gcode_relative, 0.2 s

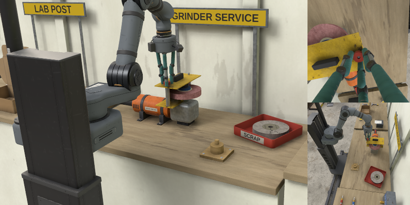R 554 -10 224, 1 0 -100, -88 -47 -1, 28. Camera -927 -972 753, 77 54 -33, 55 -83 -6

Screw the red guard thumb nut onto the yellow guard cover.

G91 G1 X0.0 Y0.0 Z0.0 A-0.3 B0.3 C-23.8 S23.4
